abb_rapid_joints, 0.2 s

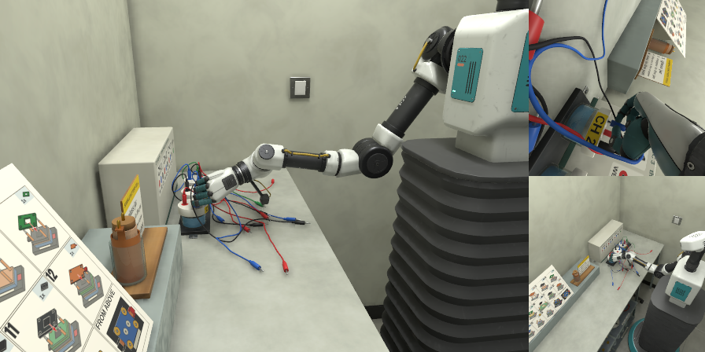R joints 25 5 73 41 -33 -115, 683 -232 93, 86 -32 -39, 35 94 0, 0, tips 17 36 106, 18 56 109, 7 43 64, -9 41 57, -21 40 52. Torso joints 452. Base. Camera 602 787 512, -11 -94 -33, -99 12 0
MoveAbsJ [24.8,4.7,73.2,41.2,-32.8,-114.6], vmax, fine, tool0;
g_MoveTo 0.0;
Set_thumb [17.3,36.1,106.5];
Set_index [18.4,55.8,108.8];
Set_middle [6.5,43.4,64.5];
Set_ring [-9.5,40.6,57.2];
Set_little [-21.0,39.6,52.3];
Set_torso [452.2];
Set_base [0.0,0.0,0.0];

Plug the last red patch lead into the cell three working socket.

MoveAbsJ [25.0,4.9,71.4,42.9,-32.0,-116.4], vmax, fine, tool0;
Set_thumb [21.6,61.0,89.3];
Set_index [24.7,32.1,90.6];
Set_middle [6.5,44.4,62.8];
Set_ring [-9.6,40.8,56.9];
Set_little [-21.1,40.5,51.5];
Set_base [-0.1,-0.1,0.0];
